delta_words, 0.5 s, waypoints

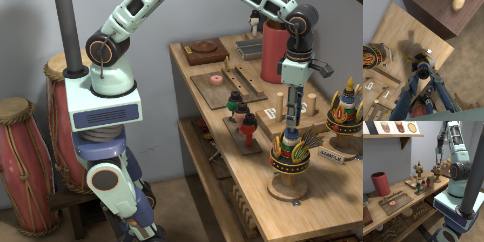R 274 786 1195, 0 100 0, -45 0 -89, 32. Base. Camera 1045, -2 55 83, 100 4 0

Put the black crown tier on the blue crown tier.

R left 1 down 19 tipaway 0 close 32 B500500500
